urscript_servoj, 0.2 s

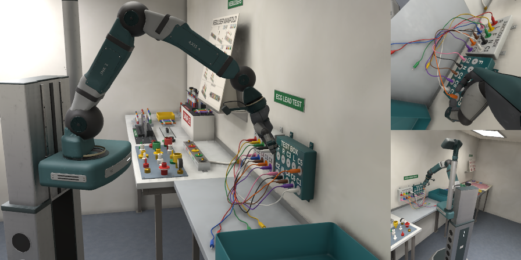R joints -10 22 102 28 -90, 631 70 253, 48 -53 -71, 14 84 -53, 11, tips 18 28 107, 18 65 107, 6 43 74. Torso joints 673. Base. Camera 652 -1091 575, -21 95 -22, 98 22 0
servoj([-0.1804, 0.3888, 1.7785, 0.4841, -1.5658])
rq_move(226)
set_thumb([0.018, 0.028, 0.107])
set_index([0.018, 0.065, 0.107])
set_middle([0.006, 0.043, 0.074])
set_torso([0.673])
set_base([0.000, 0.000, 0.0000])

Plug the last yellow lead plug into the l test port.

servoj([-0.1792, 0.3496, 1.8317, 0.4294, -1.4177])
